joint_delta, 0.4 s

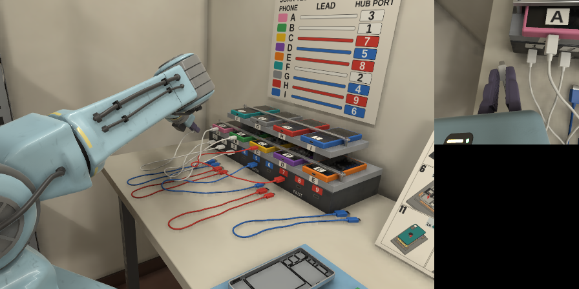R joints 11 77 61 65 82 -67 106, 839 106 896, 71 -23 -66, -31 -95 0, 11. Torso joints 529. Base. Camera -95 -330 1213, 88 33 -34, 37 -93 3

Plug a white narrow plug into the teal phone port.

R532386506643608375643495 B500500500
